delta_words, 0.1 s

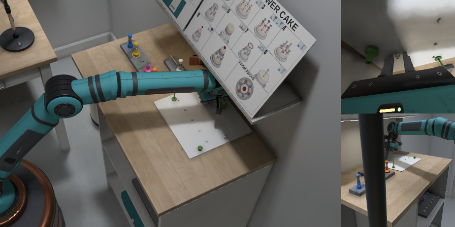R 210 1390 1135, -11 94 33, -95 0 -32, 25. Camera 1415, 3 79 61, 100 -4 0

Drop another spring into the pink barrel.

R right 1 close 25
